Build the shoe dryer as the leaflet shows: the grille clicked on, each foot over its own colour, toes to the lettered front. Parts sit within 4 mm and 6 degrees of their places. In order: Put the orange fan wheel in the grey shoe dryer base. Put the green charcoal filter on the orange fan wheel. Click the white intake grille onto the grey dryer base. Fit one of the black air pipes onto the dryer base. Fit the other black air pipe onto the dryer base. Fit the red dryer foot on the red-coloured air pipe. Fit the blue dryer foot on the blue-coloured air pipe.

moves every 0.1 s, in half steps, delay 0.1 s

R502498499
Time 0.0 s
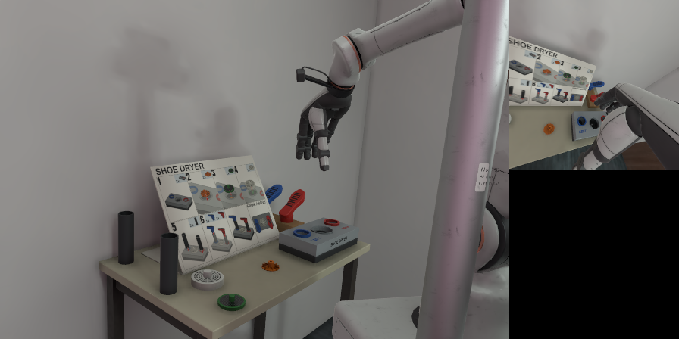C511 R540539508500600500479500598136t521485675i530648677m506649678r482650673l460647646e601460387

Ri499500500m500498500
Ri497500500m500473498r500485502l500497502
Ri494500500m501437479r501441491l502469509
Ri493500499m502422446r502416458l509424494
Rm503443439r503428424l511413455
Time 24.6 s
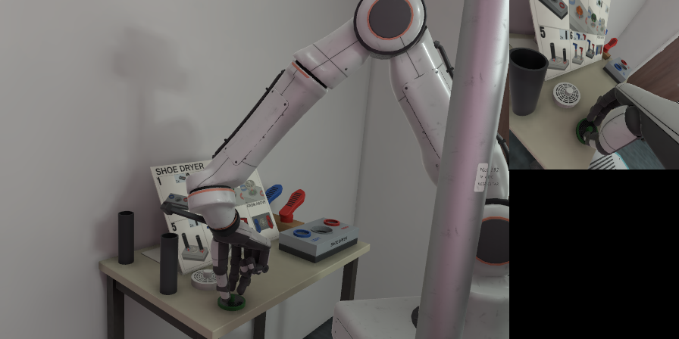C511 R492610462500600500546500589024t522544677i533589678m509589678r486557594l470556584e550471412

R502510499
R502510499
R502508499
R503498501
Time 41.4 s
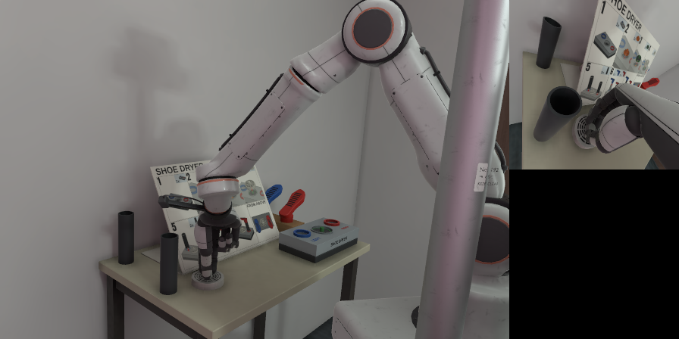C511 R476609486500600500496500600011t522548677i534580678m508582678r486557586l470557578e549473422

R502490499t500515496i498494498r499501496l500501497
R502480499
R502464499500498500500t500516495i498493498m500491496r499501497l500501497
R501448502500496500500t500515495r500502498
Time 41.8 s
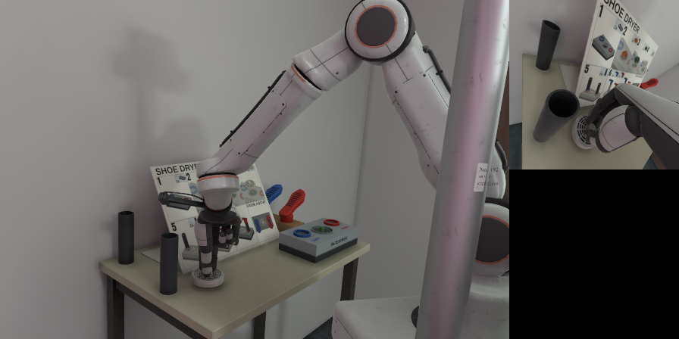C511 R476607486500600500496500600011t522549677i534580678m509582678r486558582l470558574e550472421

R500426504500490500500r500502498l500501498
R499408507499482498500r500502499
R497396512500478500500
R498392519500478500500t500517495r499502499
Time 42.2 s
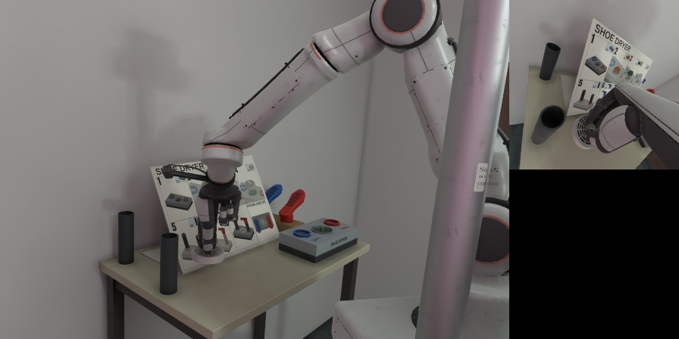C511 R475590488500600500486500599011t522549677i534580678m509582678r486560580l469559572e559467418

R499392525498480501500t500518494i498492497m499490495
R499392531498480501500
R502398537500480500500
R506398544500482500500
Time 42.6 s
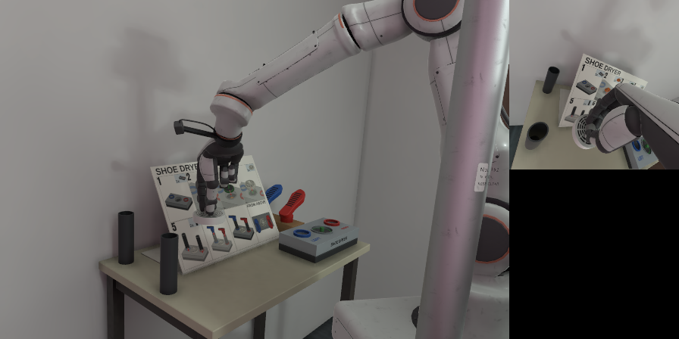C511 R475567493500600500471500596011t522549676i533580678m509582678r485561579l469559572e570463414

R509402551500482500500
R513406560500482500500
R521416567500482500500
R529424575500484500500
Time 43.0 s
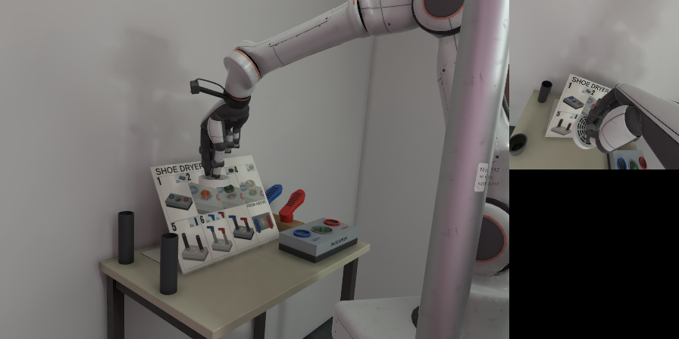C511 R477546505500600499458500591011t522549676i533580678m509582678r485561579l469559572e575461415

R539440581500484500500
R547452584501484502500
R558470588503484501500
R566484586503484501500
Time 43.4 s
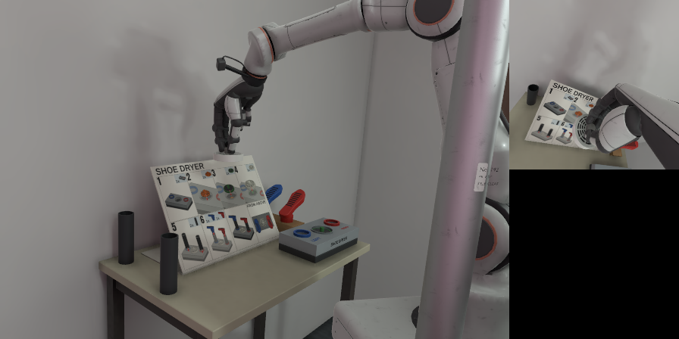C511 R485534523500600499447501585011t522549676i533580678m509582678r485561579l469559572e575462420

R573502583500482500500
R578514576500482500500
R581530568503482501500
R583538562503482501500
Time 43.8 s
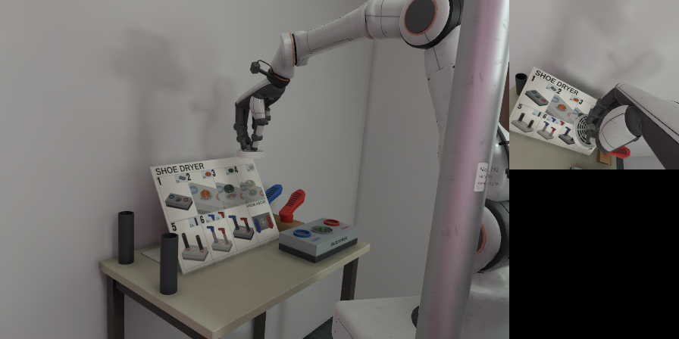C511 R500536541500600499436501577011t522549676i533580678m509582678r485561579l469559572e576465429

R584546551500482500500
R583552544500480500500
R584560537503480501500
R582566532503478501500
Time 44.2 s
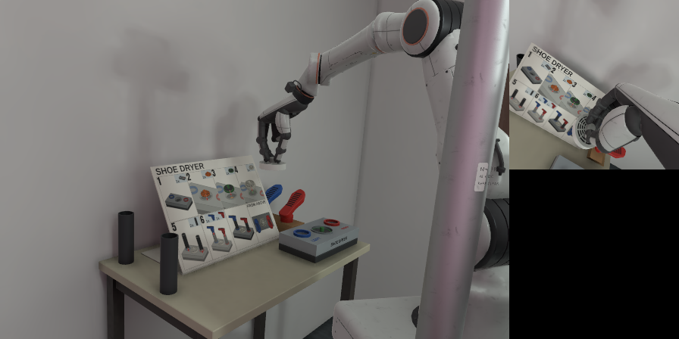C511 R518547552500600499425501566011t522549676i533580678m509582678r485561579l469559572e580467437

R583568525500474500500
R583572520500472500500
R580574515500470500500
R579576508500468500500
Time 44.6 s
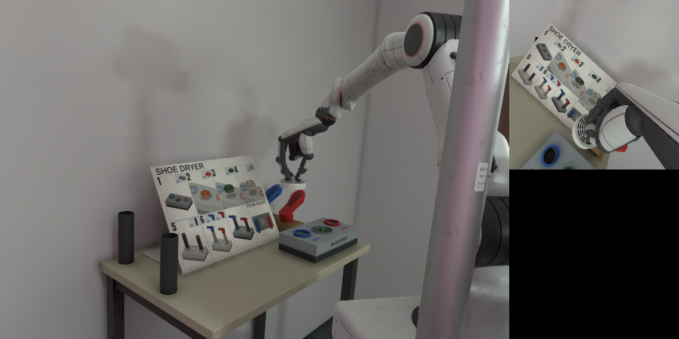C511 R535562558500600500414500550011t522549676i533580678m509582678r485561579l469559572e584471446

R574574502499464498500
R570570498499464498500
R561564493500468500500
R554558492500472500500t499518494
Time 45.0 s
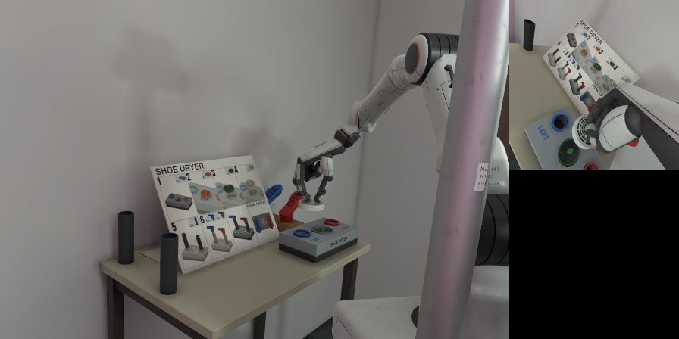C511 R551579559500600500403500526011t522549676i533580678m509582678r485561579l469559572e590479457

R542548491497480499500
R531540490497490499500
R516528492
R507518497
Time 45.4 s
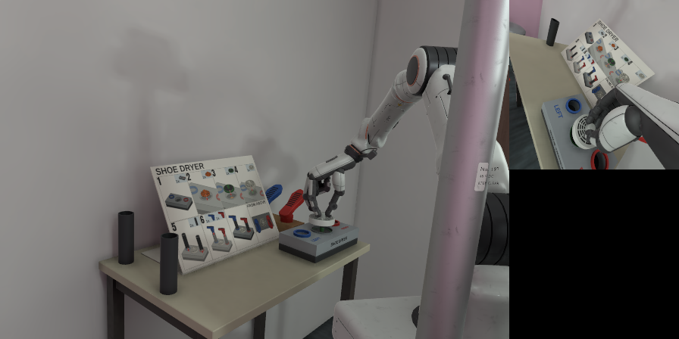C511 R559589557500600500401500514011t521549676i533580678m509582678r485561579l469559572e593484463

R501508497
R499502498
R499498498500498500500
hold
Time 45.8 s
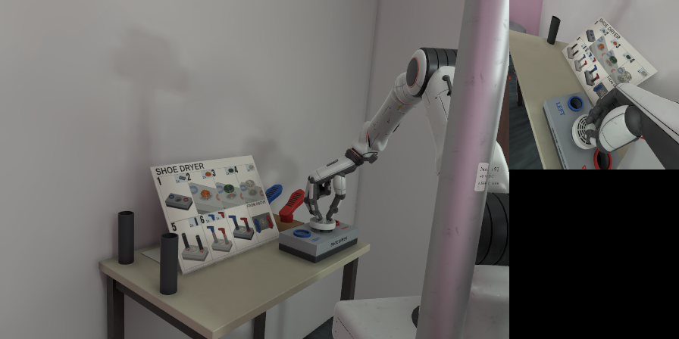C511 R560591557500600499401500514011t521549676i533580678m509582678r485561579l469559572e594485464

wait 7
R500498496
R498500492
R498502492
R499506494
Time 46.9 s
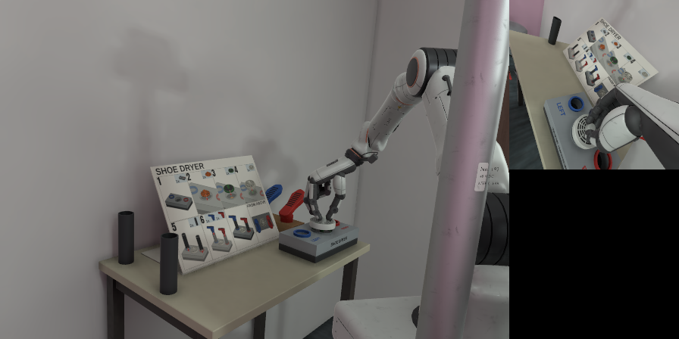C511 R559591557500600499401500513011t521549676i533580678m509582678r485561579l469559572e593484464

R500508496
R501508497
R501508497
R502508499
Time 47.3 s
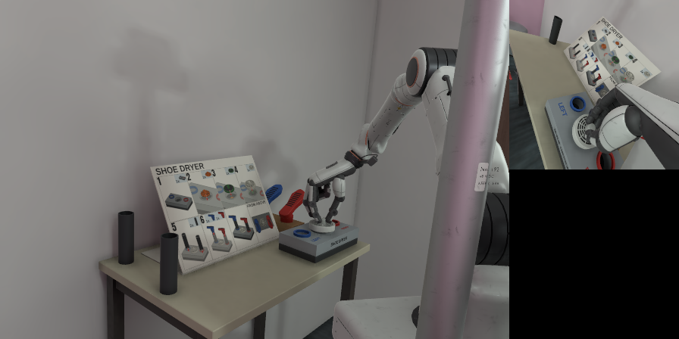C511 R559593556500600499401500513011t521549676i533580678m509582678r485561579l469559572e593485464

R502508499
R501508497
R501498497
hold
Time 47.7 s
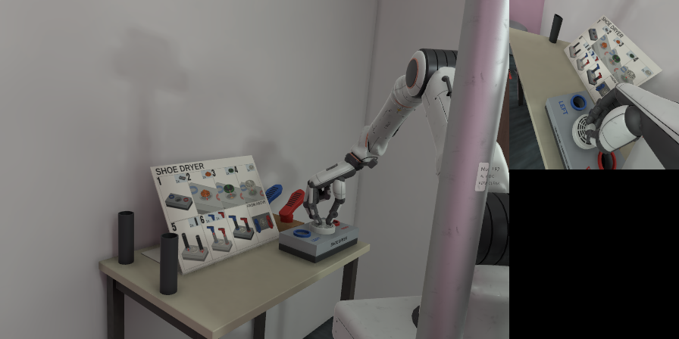C511 R560594556500600500401500513010t521549676i533579678m509582678r485561579l469559572e593485464

hold
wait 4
R499502498
R499508498
R499512498
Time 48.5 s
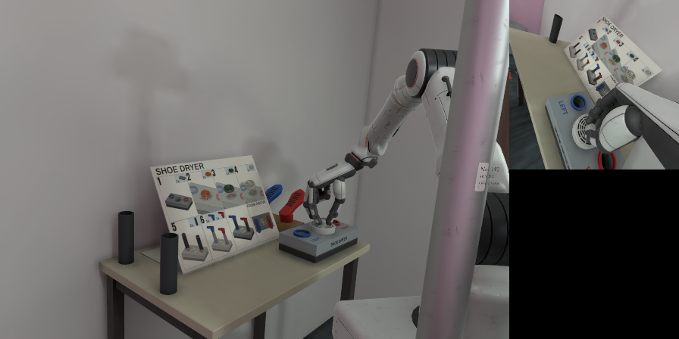C511 R559594556500600499401500513010t521548676i533579678m509581678r485561579l469559572e593485464

R500516496
R500522496
R501526497t502519494m500491496
R501530497
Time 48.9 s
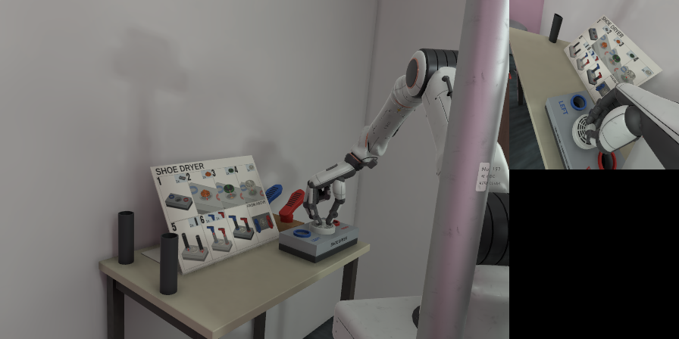C511 R559594556500600500401500513010t521548676i533579678m509581677r485561579l469559572e593485464

R501534497
R500538496
R500544496
R500548496
R500500500500500500500
hold
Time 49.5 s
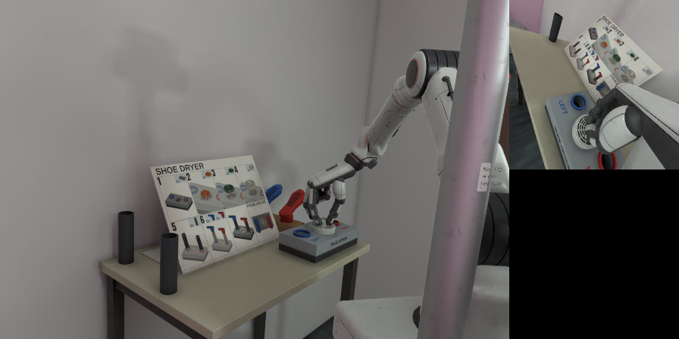C511 R559595556500600500401500514010t521548676i533579677m509581677r485561579l469559572e593486465

R499502498
hold
hold
hold
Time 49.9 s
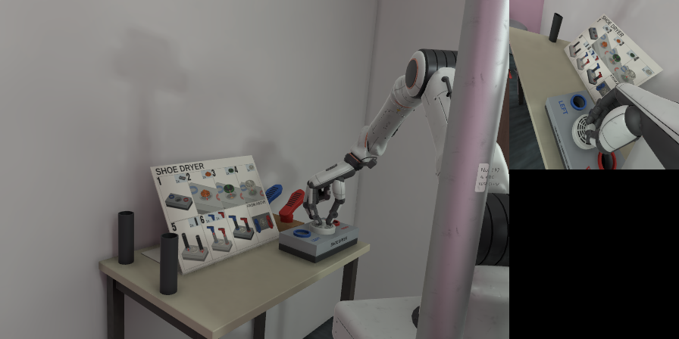C511 R559595556501600500401501513011t522548676i533579678m509581677r485561579l469559572e593485464

R500498496
R500496496
R500494496
R500492496
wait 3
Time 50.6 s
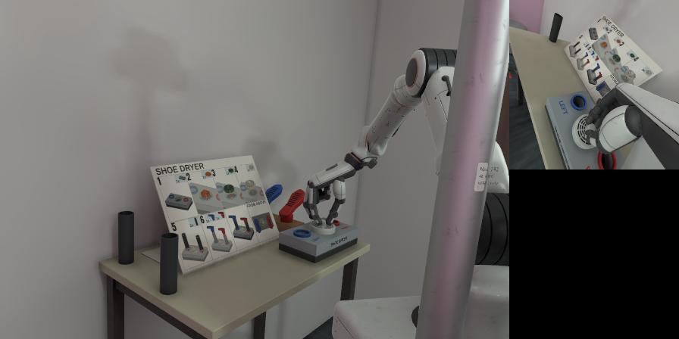C511 R560594556501600500401501513011t521548676i533579678m509582678r485561579l469559572e593485464

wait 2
R499494498t501510498i499496499m500495498
R498496496t500499500i500499500m500499500
Ri500501500m500501500
Rt500499500i500502500m500502500
R501498497t500499500i500503500m500503500
Rt500498500i500503500m500503500
